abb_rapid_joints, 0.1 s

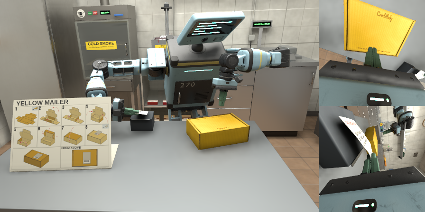R joints 74 95 -70 100 -1 72 -26, 393 -383 117, 17 97 -15, 2 15 99, 0. L joints 135 25 -90 107 -82 83 -90, 476 39 167, 12 -14 -98, 13 -98 16, 0. Torso joints 349. Base. Camera 1484 -357 583, -92 8 -37, 10 99 -4
T_ROB_R: MoveAbsJ [73.8,94.7,-69.5,100.1,-1.5,71.6,-26.2], vmax, fine, tool0;
T_ROB_R: g_MoveTo 0.3;
T_ROB_L: MoveAbsJ [134.5,25.4,-89.6,107.1,-82.4,83.3,-89.9], vmax, fine, tool0;
T_ROB_L: g_MoveTo 0.0;
Set_torso [348.6];
Set_base [0.0,0.0,0.0];

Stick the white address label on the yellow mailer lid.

T_ROB_R: MoveAbsJ [81.1,98.2,-73.4,103.9,-1.5,71.6,-22.9], vmax, fine, tool0;
T_ROB_R: g_MoveTo 0.4;
T_ROB_L: MoveAbsJ [134.4,25.4,-89.7,107.2,-82.5,83.2,-89.8], vmax, fine, tool0;
T_ROB_L: g_MoveTo 4.9;
Set_base [0.0,-0.1,0.0];
